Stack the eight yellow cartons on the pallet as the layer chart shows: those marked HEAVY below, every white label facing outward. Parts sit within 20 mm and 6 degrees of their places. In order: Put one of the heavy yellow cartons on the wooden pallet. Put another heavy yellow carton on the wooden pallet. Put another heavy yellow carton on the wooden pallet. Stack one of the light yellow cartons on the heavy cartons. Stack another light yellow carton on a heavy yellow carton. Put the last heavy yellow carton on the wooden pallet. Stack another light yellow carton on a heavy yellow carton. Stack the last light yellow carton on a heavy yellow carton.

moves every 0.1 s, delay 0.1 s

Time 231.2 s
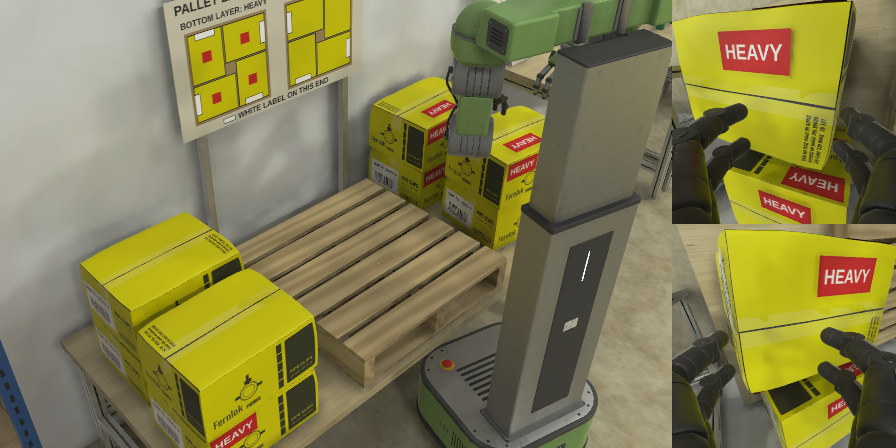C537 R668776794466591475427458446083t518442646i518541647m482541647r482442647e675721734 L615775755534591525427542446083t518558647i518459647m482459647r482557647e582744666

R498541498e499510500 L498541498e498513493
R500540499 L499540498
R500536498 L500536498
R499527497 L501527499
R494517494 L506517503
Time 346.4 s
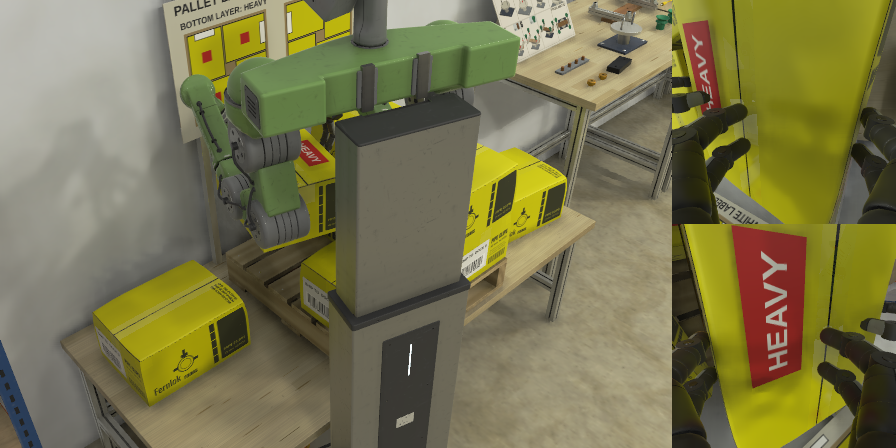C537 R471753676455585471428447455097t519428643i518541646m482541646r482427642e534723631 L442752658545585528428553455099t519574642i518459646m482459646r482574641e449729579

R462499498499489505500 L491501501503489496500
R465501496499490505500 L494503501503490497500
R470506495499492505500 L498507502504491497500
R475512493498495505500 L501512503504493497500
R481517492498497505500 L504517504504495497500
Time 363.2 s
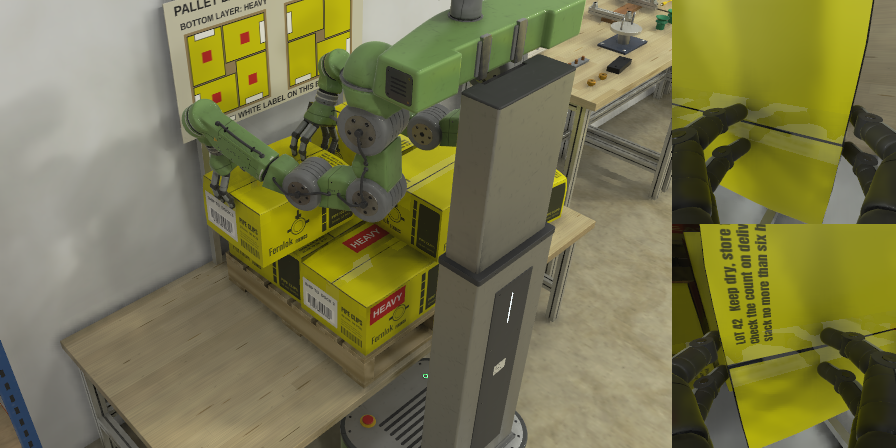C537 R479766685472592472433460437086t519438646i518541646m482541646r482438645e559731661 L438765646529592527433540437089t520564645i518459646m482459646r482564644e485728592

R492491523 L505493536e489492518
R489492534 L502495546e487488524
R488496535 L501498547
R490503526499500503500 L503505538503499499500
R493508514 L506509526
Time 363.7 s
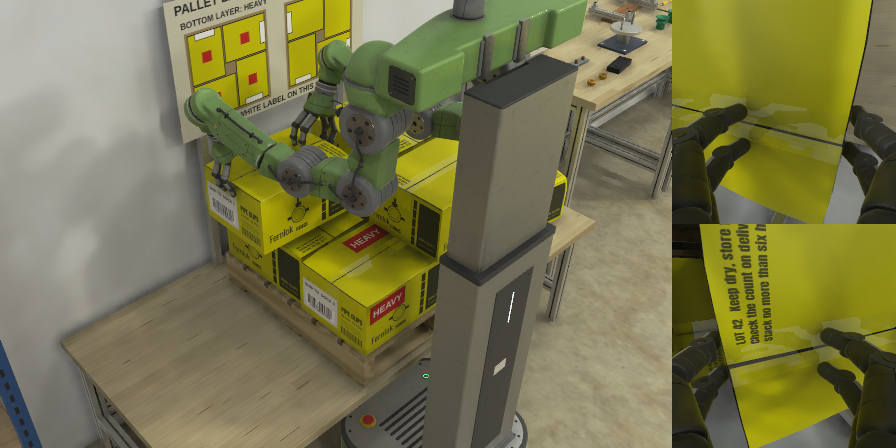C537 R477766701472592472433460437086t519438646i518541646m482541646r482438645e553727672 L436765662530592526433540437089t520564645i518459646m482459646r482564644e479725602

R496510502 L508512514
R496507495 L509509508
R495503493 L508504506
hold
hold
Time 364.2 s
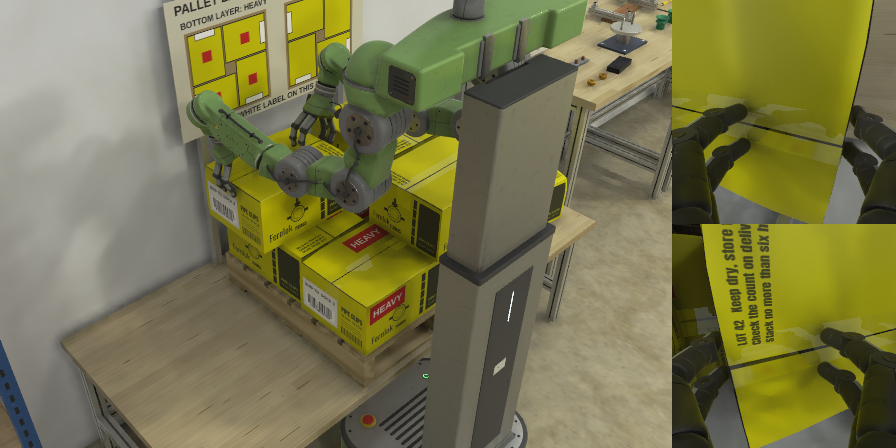C537 R477770705471592473434461436085t518439646i518541646m482541646r482439645e553728673 L436770666528592527433539437089t520564645i518459646m482459646r482564644e479728603

hold
R505505501 L497505495
R515508509 L489508485
R517504512 L490507486
R514494509 L497504494t500492500
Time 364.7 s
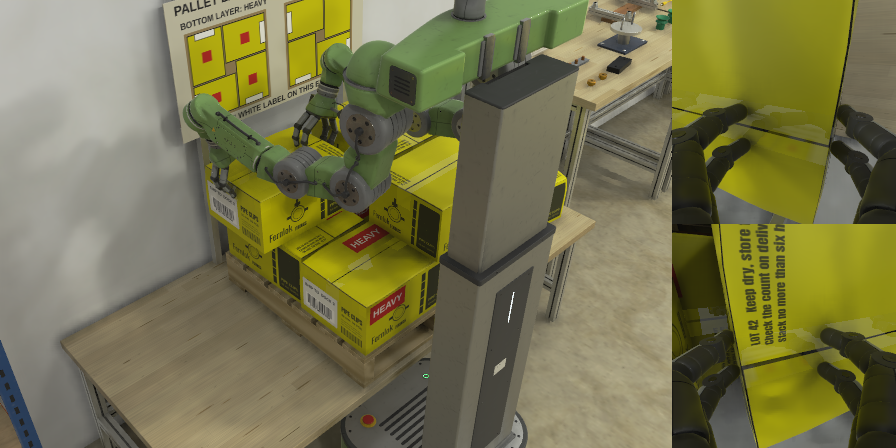C537 R481772708470591472434459437070t518456647i518542646m482542646r482453647e555730674 L433772662529591528433541438074t520547647i518457646m482458646r482548646e477728601

R509475505 L502504499i500504500m500504500
R504461502 L505505501i500508500m500507500
R500469500 L509506506i500511500m500509500
R499486499 L515506511i500513500m500511500
R498496499 L519506515
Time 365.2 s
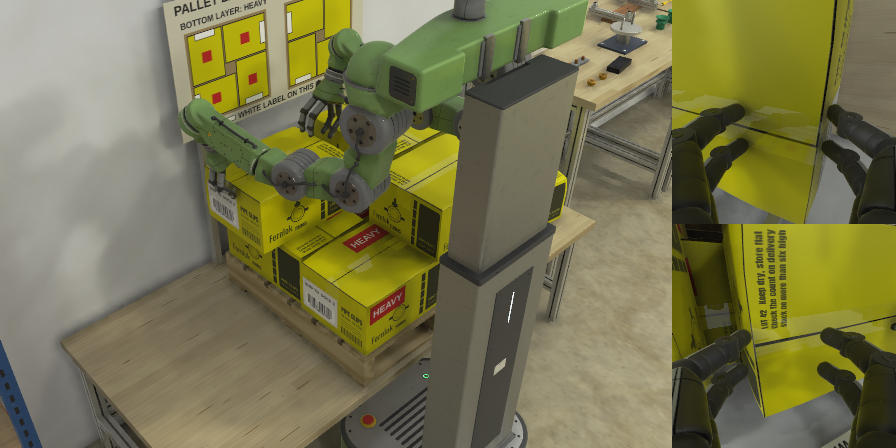C537 R483760709469591471434458438062t519463647i518541646m482541646r482456647e555724675 L433772663530591530434542438072t520547646i518459646m482459646r482548646e477729601

R498498499 L522507517
R499498500 L522507517
R500498500 L521508516i500497500m500496500
R500498500 L518508513i500494501m500493501
R500499499 L514506509i500493501m500491501
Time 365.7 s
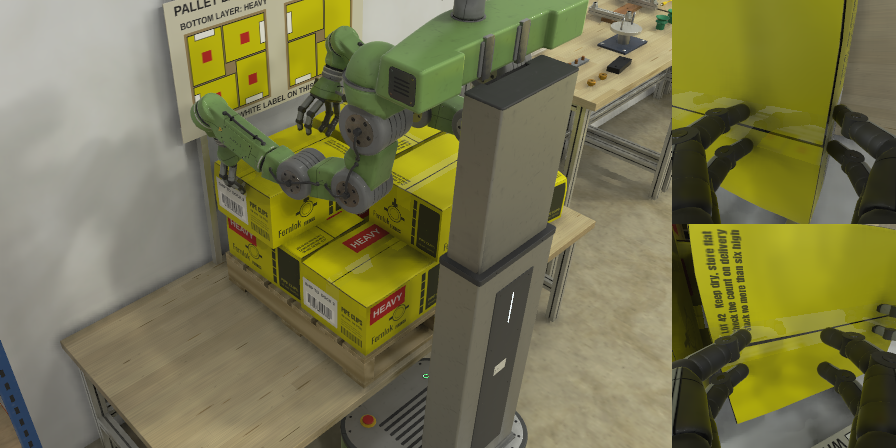C537 R482759708469591471434458438062t519463647i518541646m482541646r482456647e555723675 L440772670530591530434542438073t520549646i518460646m482460646r482550646e481729604

L506499502m500493501
R501497500 L499491496i500500501m500498501
R502486500 L498479496i500505500m500504500
R503474499 L500468497m500506500
R508473502500501500500 L500463499500501500500m500505499
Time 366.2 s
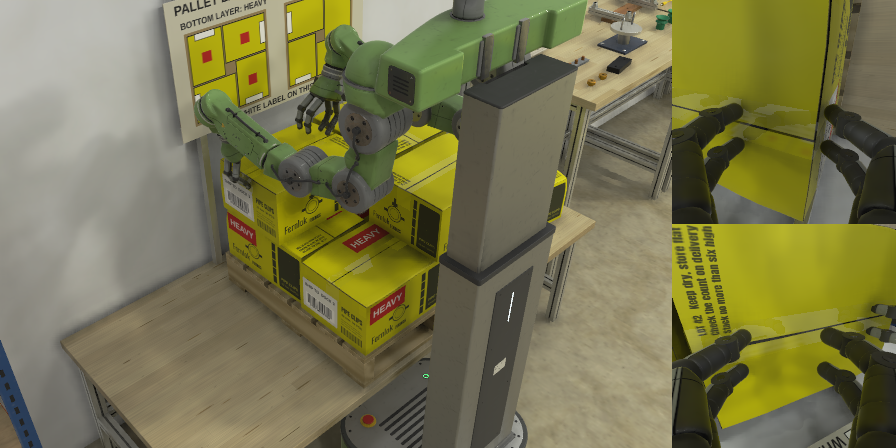C537 R482756709469591471434458438062t519463647i518541646m482541646r482456647e555720675 L441767670530591529434542438070t520543647i518457647m482455647r482545646e481726604

R513483505500503500500 L498464501500503500500
R517501509500504500500 L496474503499505500500
R518515509500504500500 L495487503499505500500
R513514506499503500500 L497495502
R506506502 L499498500500501500500
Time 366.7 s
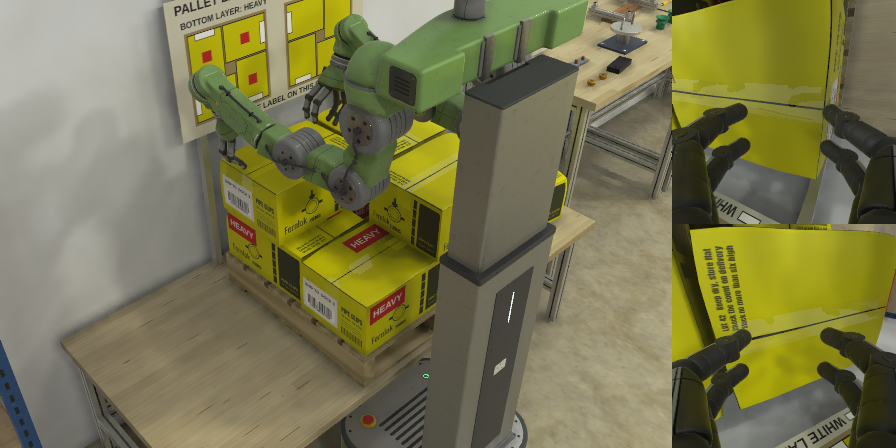C537 R488754712468591473431458442062t519463647i518541646m482541646r482456647e559721675 L439755671532591527431542441067t520542647i518459647m482459646r482544646e477717607

hold
hold
hold
hold
L501500499
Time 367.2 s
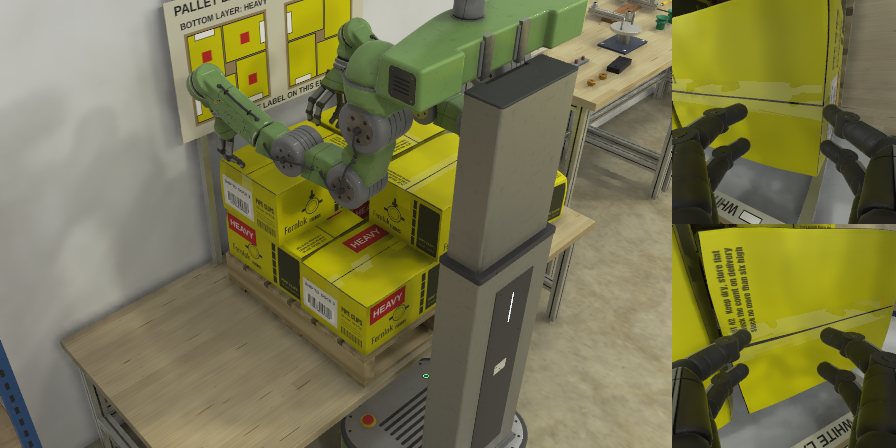C537 R489755713467590473430457442062t519463647i518541646m482541646r482456647e559721675 L439755671532591527430542442067t520542647i518459647m482459646r482544646e477717607

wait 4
L502499499
B499497500
B497492500
B495485500
R503499500 B493479500
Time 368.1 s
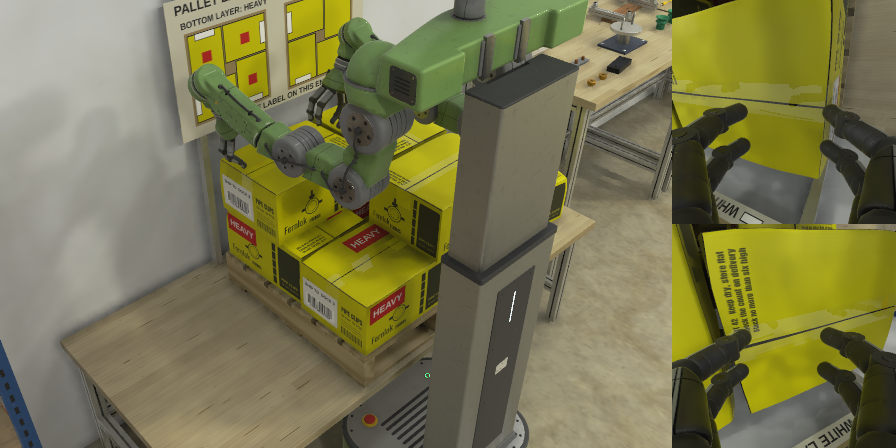C537 R491755713468591473430458442062t519463647i518541646m482541646r482456647e562721676 L441755672532591527430542442067t520542647i518459647m482459646r482544646e480717608

B491474500
B488468500
B487463500
B485458500
B484453500
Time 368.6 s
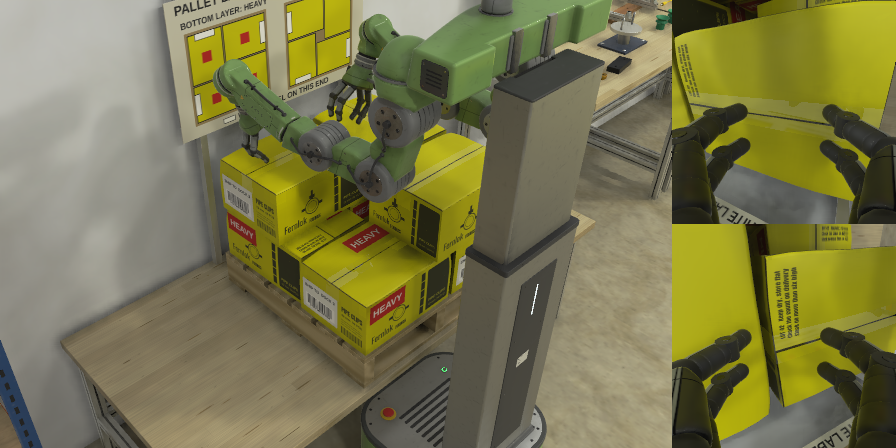C537 R508755721467591473430457442062t519463647i518541646m482541646r482456647e578721683 L458755679532591527430542442067t520542647i518459647m482459646r482544646e497717615

B482449500
B480444500
B479441500
B478437501
B477435501
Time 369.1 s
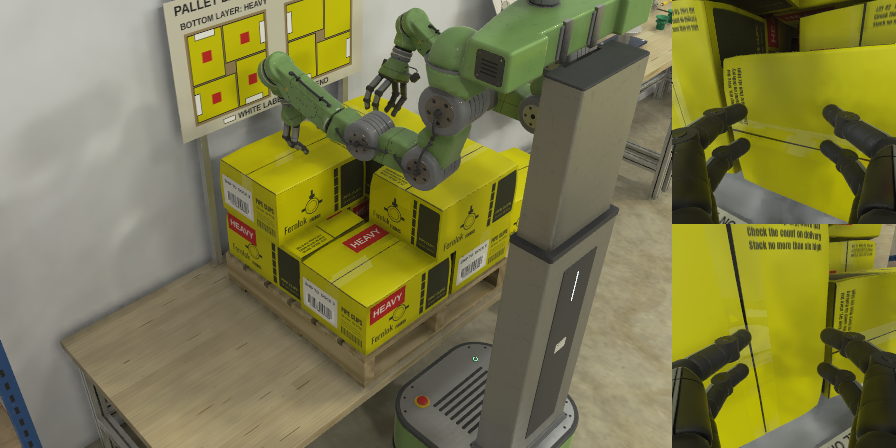C537 R536755733467590473431457442062t519463647i518541646m482541646r482456647e607721696 L487754692532591527430542442067t520542647i518459647m482459646r482544646e525717628

B476432500
B476430500
B475429500
B474428500
B474427500
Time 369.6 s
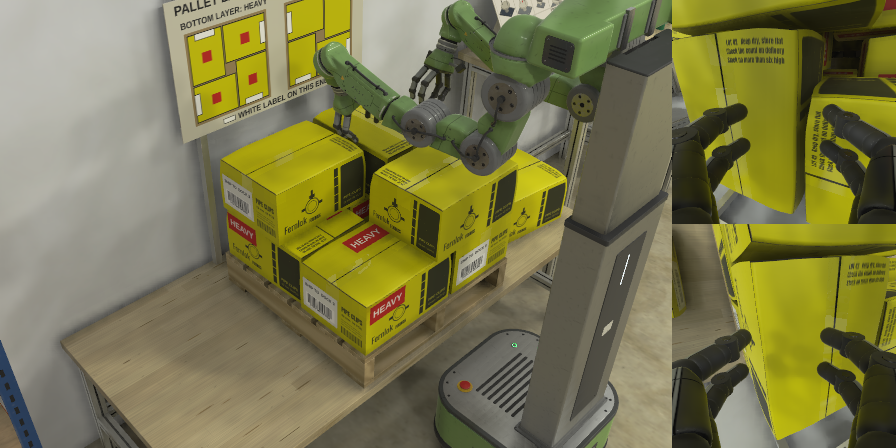C537 R571755749467590473431457442062t519463647i518541646m482541646r482456647e642721711 L522755707532591527430542441067t520542647i518459647m482459646r482544646e560717643

B474427500
B474427500
B475428500
B476429500
B476432500
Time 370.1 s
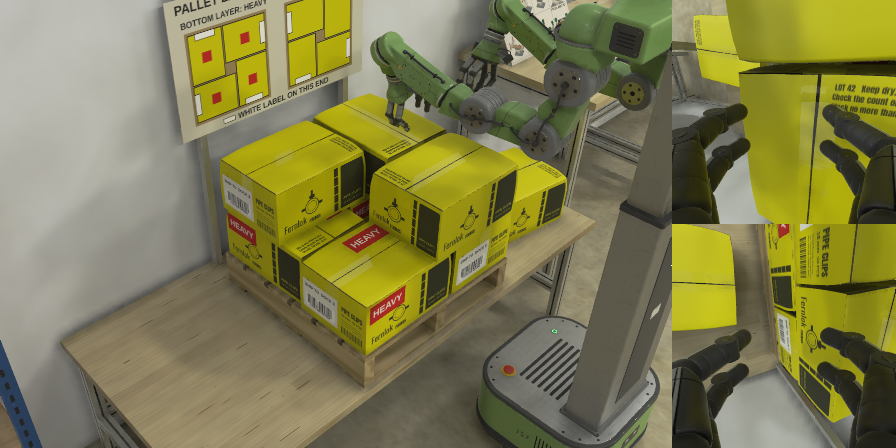C537 R608755765467590473431457442062t519463647i518541646m482541646r482456647e678721728 L558754724532591527430541441067t520542647i518459647m482459646r482544646e596717659

B477435500
B478437500
B479440500
B480444500
B481448500
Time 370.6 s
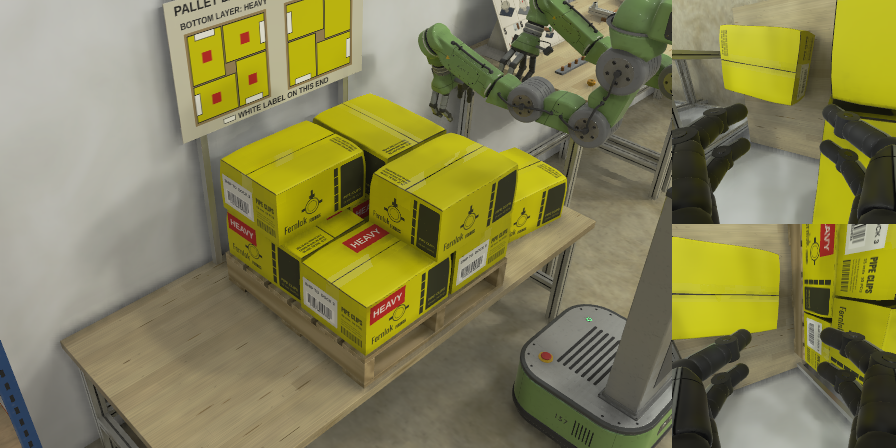C537 R639755779467590472431457442062t519463647i518541646m482541646r482456647e709721741 L589754737532591527430541441067t520542647i518459647m482459646r482544646e627717673

B483452500
L499500498 B485457501
B487462501
B489468500
B490473500
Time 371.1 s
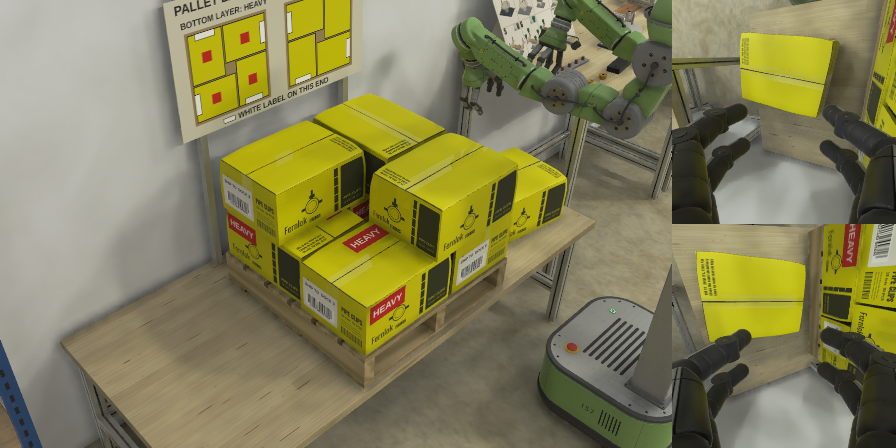C537 R659755788467590472431457442062t519463647i518541646m482541646r482456647e729721751 L610755747532591527430541441067t520542647i518459647m482459646r482544646e648717682

B492479500
B494485500
B497491500
hold
hold
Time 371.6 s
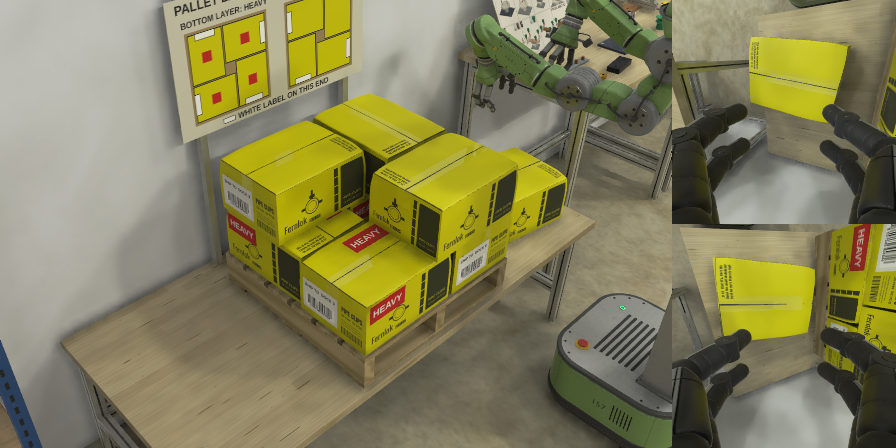C537 R666755791467590472431457442062t519463647i518541646m482541646r482456647e736721754 L617754749532591527430541441067t520542647i518459647m482459646r482544646e655717685

hold
hold
hold
hold
hold
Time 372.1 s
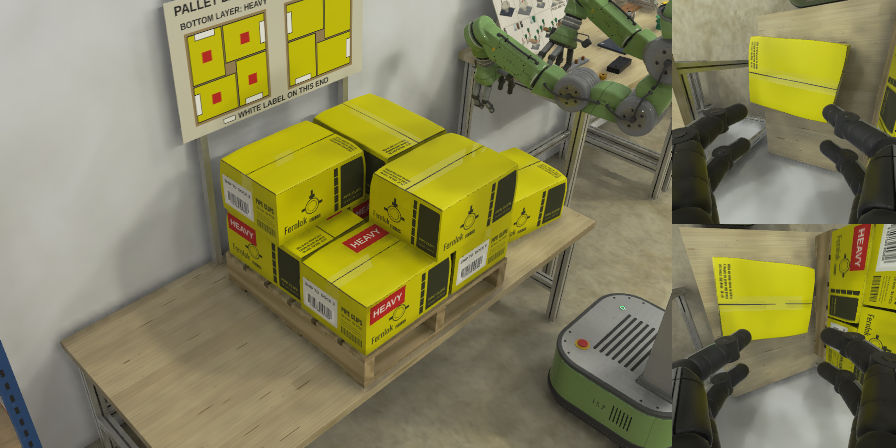C537 R666755791467590473431457442062t519463647i518541646m482541646r482456647e736721753 L616755749532591527430542441067t520542647i518459647m482459646r482544646e655717685

hold
hold
R503511502500501500500 L499511501500501500500
R507523505 L499523504
R511534508500502500500 L499533506500502500500
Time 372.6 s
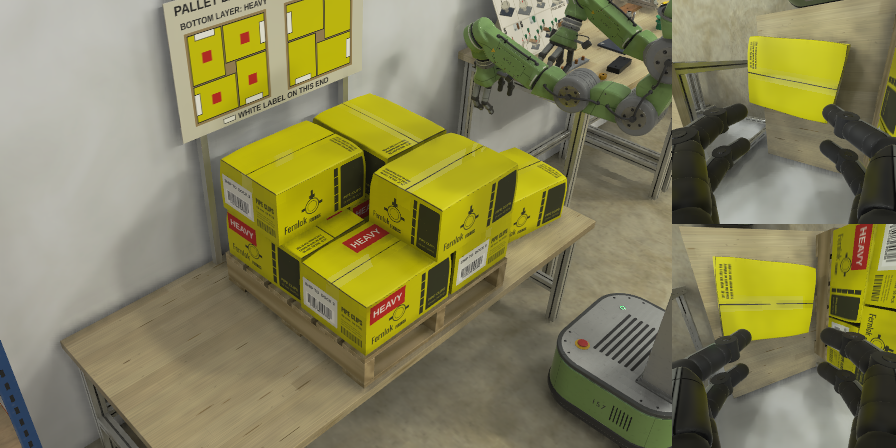C537 R667759792467590473430457443062t519463647i518541646m482541646r482456647e737724754 L616759750532591526430542442067t520542647i518459647m482459646r482544646e654719686

R511537510500503500500 L498537507500503500500
R511540510500503500500 L497539507
R511539510501503500500 L497539507501502501500
R510535508 L498535506501502501500
R509528506501502500500 L498529504501502501500
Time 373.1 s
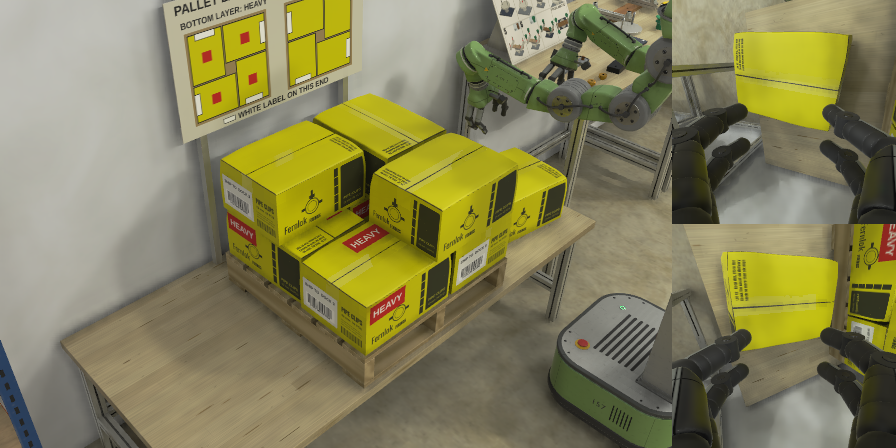C537 R672779797466590474428457446062t519463647i518541646m482541646r482456647e741733753 L614779754534591525428542445067t520542647i518459647m482459646r482544646e652727689

R506516503 L499517502
hold
L501499499500500501500
R501499499
L501499499
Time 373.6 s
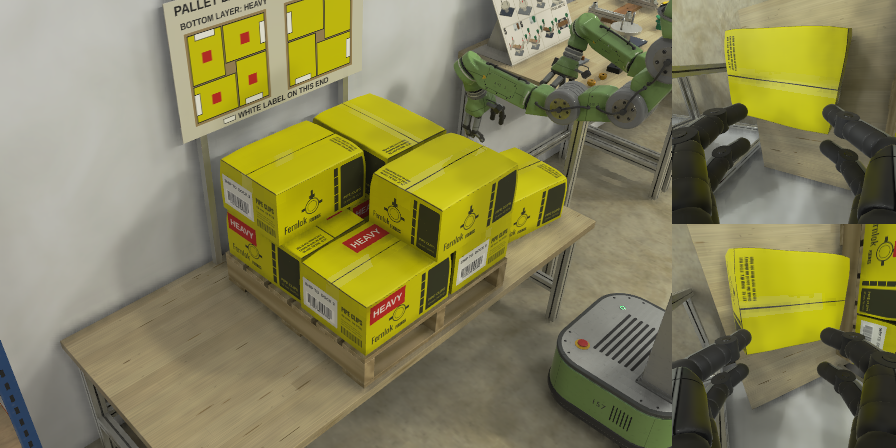C537 R673783798466591475427458446062t519463647i518541646m482541646r482456647e742735753 L614783755534591524427542446067t520542647i518459647m482459646r482544646e652728689

R501503500e499505502 L501503500e499505501
R501509499e499511501 L501509500e499511501
R501516499e499518501 L501516499e499517501
R500521499e499522501 L501521499e499522501
R500527499e499526501 L501527499e499526501
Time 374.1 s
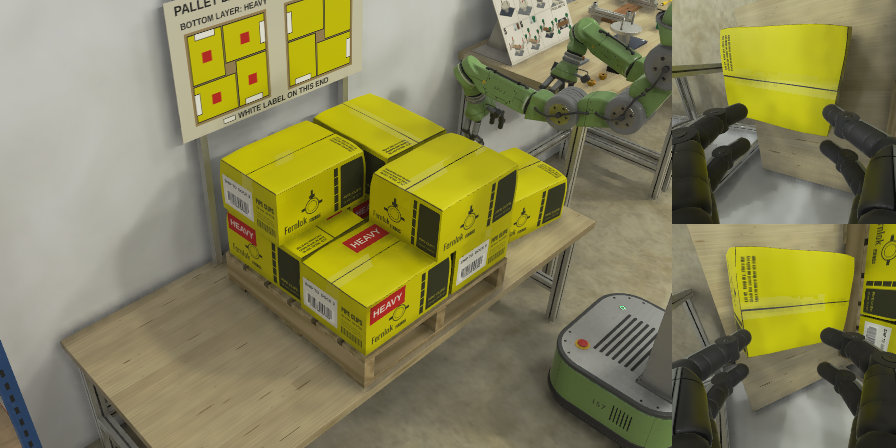C537 R673790798466591475427458446062t519463647i518541646m482541646r482456647e742742753 L614790755534591524427541446067t520542647i518459647m482459646r482544646e652735689

R500529499e499527501 L501529499e499526501
R501527500e500525501 L501528499e499524501
R501524500e500523501 L501524499e499523501
R501523499e500523501 L501522499e499523501
R501523499e500523501 L501522499e499523501
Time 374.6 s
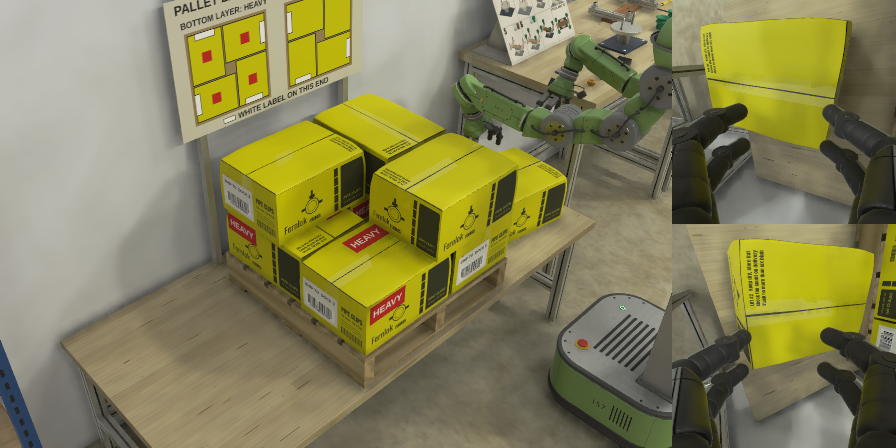C537 R673804798466591475427458446062t519463647i518541646m482541646r482456647e742755753 L614804755534591524427541446067t520542647i518459647m482459646r482544646e652748689

R501522499e499523501 L501522499e499522501
R501521499e499522501 L500521500e499521501
R500521499e499522501 L500521499e499521501
R500521499e499522501 L501520499e499522501
R500517500e499521502 L501516499e499521501
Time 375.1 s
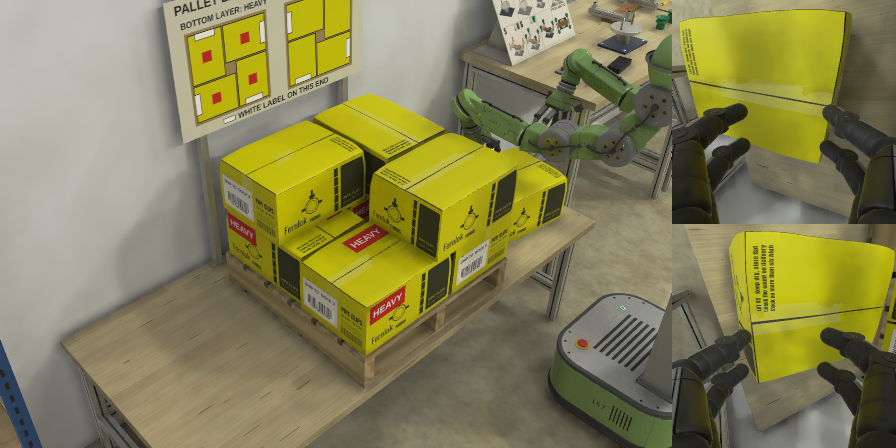C537 R673816798466591475427458446062t519463647i518541646m482541646r482456647e742767753 L614816755534591524427541446067t520542647i518459647m482459646r482544646e652760689

R501510499e499515502 L501510500e499515501
R501503499
L501500499
hold
hold
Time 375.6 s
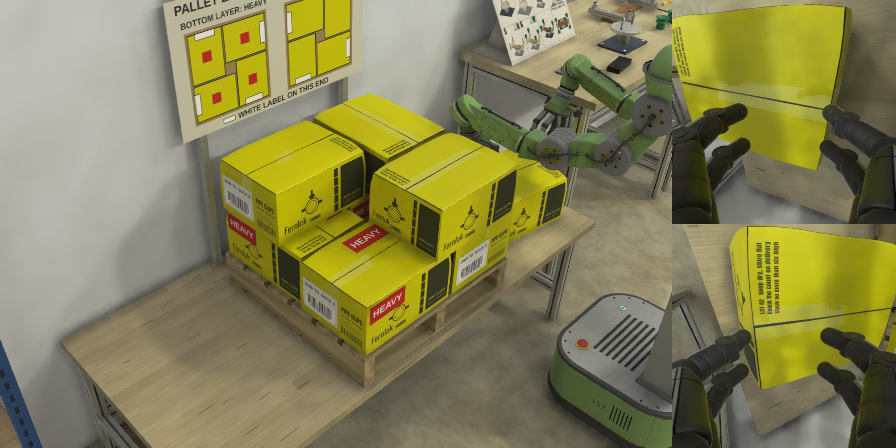C537 R673818798466591475427458446062t519463647i518541646m482541646r482456647e742771753 L614818755534591524427541446067t520542647i518459647m482459646r482544646e652764689

hold
R499511498500501501500 L499511499
R497522496 L497523499500501500500
R496532494500501500500 L495532498
R495534495500502500500 L495534498501501500500
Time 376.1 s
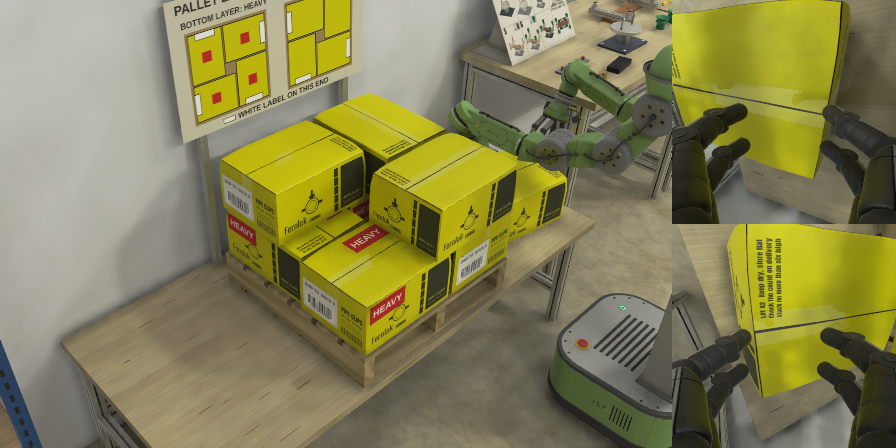C537 R672826797465590475427457447062t519463647i518541646m482541646r482456647e742773752 L613826755534591524426542447067t520542647i518459647m482459646r482544646e650765690

R497534496 L497534498
R499530498 L499531498
R501526499 L500526499500500501500
R500520498 L502520500
R493512494 L507511504
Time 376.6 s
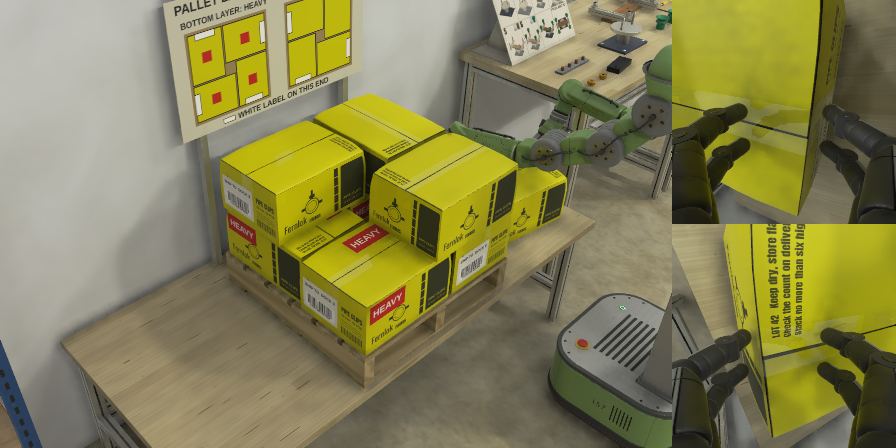C537 R671841796465590475426457448062t519463647i518541646m482541646r482456647e741777752 L612842754535591524426542448067t520542647i518459647m482459646r482544646e648766691

R486505489501500500500 L513505508
R480499485 L520500511m500501500
R477496482 L524498514i500501500
R481498485 L520499512
R487500489
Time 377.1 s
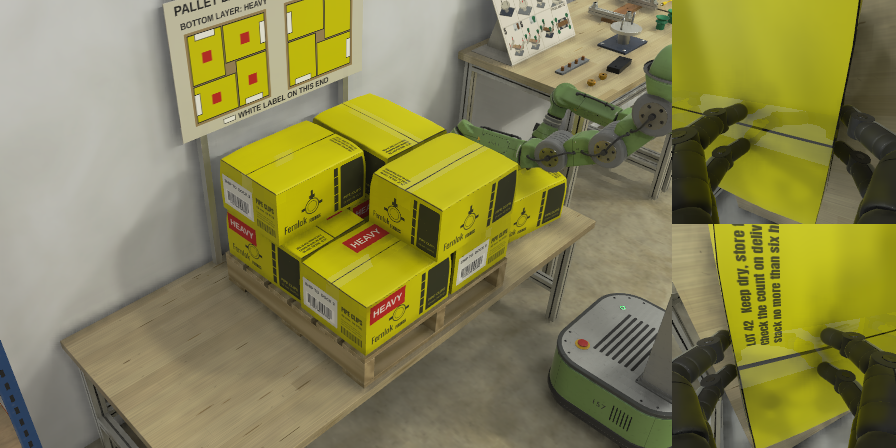C537 R665841792468592477425461447083t519442646i518541646m482541646r482441645e738777750 L617841758532592522425539447085t520560645i518459647m482459646r482560644e652768692

L511502505
hold
R492500493 L510500505
R492494493 L510495505
R492486493 L510487505
